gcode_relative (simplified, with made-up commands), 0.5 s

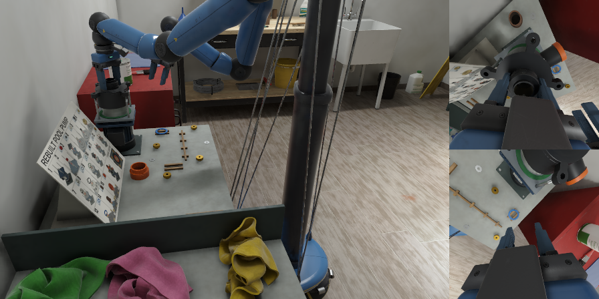R 494 -174 264, 31 4 -95, 92 -27 29, 45. L 640 -45 281, 0 0 -100, -46 -89 0, 58. Base. Camera 49 1148 724, 10 -86 -50, -99 -12 1

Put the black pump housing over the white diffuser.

T2 G91 G1 X-0.1 Y-0.1 Z-8.3 A0.0 B0.1 C-0.5 S48.7
